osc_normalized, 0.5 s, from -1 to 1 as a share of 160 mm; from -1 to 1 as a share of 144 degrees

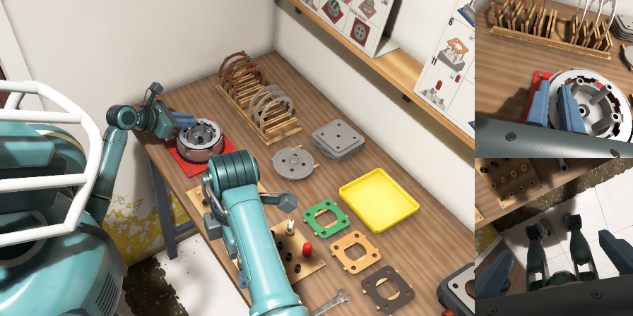R 349 -49 288, 0 0 -100, 0 -100 0, 110. L 404 506 69, 85 18 -49, 21 -98 0, 13. Base. Camera 214 -482 1047, 21 63 -75, 95 -32 0

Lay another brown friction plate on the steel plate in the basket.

[0.000, 0.000, 0.000, 0.000, 0.000, 0.000, -1.00, 0.001, -0.001, 0.024, 0.000, 0.000, 0.000, 0.49, 0.000, 0.000, 0.000]
